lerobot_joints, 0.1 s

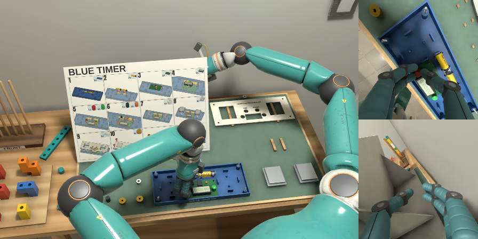R joints 108 78 -73 79 142 -39 68, 709 -189 149, 50 74 -45, 60 -67 -44, 17, tips 0 -18 146, 12 16 147, -12 16 147. L joints 128 40 -78 107 -77 90 30, 410 -17 43, -2 4 -100, 43 -90 -4, 6, tips 0 13 146, 12 -9 146, -12 -12 147. Torso joints 352. Base. Camera -39 354 985, 53 -40 -74, -60 -80 1
{"right_j1.pos": 108.1, "right_j2.pos": 77.6, "right_j3.pos": -73.0, "right_j4.pos": 78.9, "right_j5.pos": 141.6, "right_j6.pos": -39.3, "right_j7.pos": 68.1, "right_grip.pos": 14, "right_thumb_x.pos": 0.0, "right_thumb_y.pos": -18.2, "right_thumb_z.pos": 145.5, "right_index_x.pos": 11.5, "right_index_y.pos": 16.2, "right_index_z.pos": 146.7, "right_middle_x.pos": -11.5, "right_middle_y.pos": 16.2, "right_middle_z.pos": 147.0, "left_j1.pos": 127.6, "left_j2.pos": 40.5, "left_j3.pos": -77.7, "left_j4.pos": 107.1, "left_j5.pos": -76.9, "left_j6.pos": 89.6, "left_j7.pos": 30.2, "left_grip.pos": 5, "left_thumb_x.pos": 0.0, "left_thumb_y.pos": 12.6, "left_thumb_z.pos": 145.7, "left_index_x.pos": 11.5, "left_index_y.pos": -9.2, "left_index_z.pos": 145.7, "left_middle_x.pos": -11.5, "left_middle_y.pos": -11.7, "left_middle_z.pos": 146.9, "t1.pos": 351.7, "forward.pos": 0.0, "left.pos": 0.0, "turn_left.pos": 0.0}

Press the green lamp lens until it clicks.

{"right_j1.pos": 110.0, "right_j2.pos": 73.8, "right_j3.pos": -76.3, "right_j4.pos": 78.7, "right_j5.pos": 137.5, "right_j6.pos": -33.9, "right_j7.pos": 75.5, "right_grip.pos": 14, "right_thumb_x.pos": 0.0, "right_thumb_y.pos": -18.0, "right_thumb_z.pos": 145.4, "right_index_x.pos": 11.5, "right_index_y.pos": 16.3, "right_index_z.pos": 146.6, "right_middle_x.pos": -11.5, "right_middle_y.pos": 16.3, "right_middle_z.pos": 147.0, "left_j1.pos": 127.1, "left_j2.pos": 40.4, "left_j3.pos": -78.0, "left_j4.pos": 107.2, "left_j5.pos": -77.4, "left_j6.pos": 89.2, "left_j7.pos": 30.2, "left_grip.pos": 3, "left_thumb_x.pos": 0.0, "left_thumb_y.pos": 11.0, "left_thumb_z.pos": 145.3, "left_index_x.pos": 11.5, "left_index_y.pos": -9.3, "left_index_z.pos": 145.7, "left_middle_x.pos": -11.5, "left_middle_y.pos": -9.7, "left_middle_z.pos": 145.9, "t1.pos": 352.8, "forward.pos": 0.0, "left.pos": 0.1, "turn_left.pos": 0.0}
